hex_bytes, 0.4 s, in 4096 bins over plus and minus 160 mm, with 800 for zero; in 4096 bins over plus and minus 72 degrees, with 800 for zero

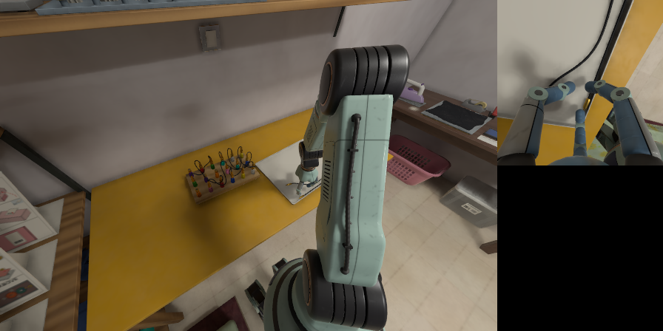R 272 669 460, 17 98 5, 37 -1 -93, 40, tips 0 -17 147, 15 9 147, -43 25 147. Base. Head -34 49. Camera 713, 0 75 66, 100 0 0

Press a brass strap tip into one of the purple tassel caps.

8168DF845800800800B78800800800800800800800800800800800800800800
